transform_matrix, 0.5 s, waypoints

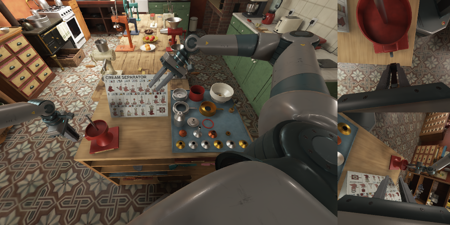R 595 -250 1180, 18 69 -70, 18 68 71, 36. L 710 230 934, 0 0 -100, -95 31 1, 22. Base. Head -32 50. Camera 122 -42 1599, 54 -33 -77, -53 -85 0
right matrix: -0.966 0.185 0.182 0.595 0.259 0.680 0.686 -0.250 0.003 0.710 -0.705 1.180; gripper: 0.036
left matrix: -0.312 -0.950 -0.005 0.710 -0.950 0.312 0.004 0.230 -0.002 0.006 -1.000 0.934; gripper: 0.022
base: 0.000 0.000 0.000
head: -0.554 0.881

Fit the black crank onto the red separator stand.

right matrix: -0.966 0.184 0.181 0.595 0.258 0.681 0.685 -0.250 0.003 0.708 -0.706 1.180
left matrix: -0.311 -0.950 -0.004 0.706 -0.950 0.311 0.005 0.214 -0.003 0.005 -1.000 0.935; gripper: 0.000
head: -0.553 0.880
